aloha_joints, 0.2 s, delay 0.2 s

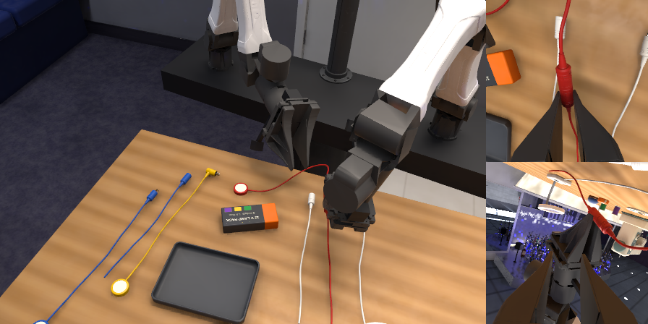R joints 51 20 140 -60 92 -14, 377 66 919, 64 75 -16, -76 60 -24, 30. L joints 14 29 93 54 77 43, 406 149 878, 2 -23 -97, -48 85 -21, 13. Camera 939 257 1506, -62 -34 -71, -48 88 -1
[0.236, 0.499, 1.628, 0.939, 1.351, 0.747, 0.17, 0.889, 0.342, 2.443, -1.052, 1.601, -0.244, 0.41]

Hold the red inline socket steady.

[0.105, 0.600, 1.471, 1.146, 1.040, 0.805, 0.04, 0.924, 0.379, 2.440, -1.158, 1.614, -0.292, 0.41]
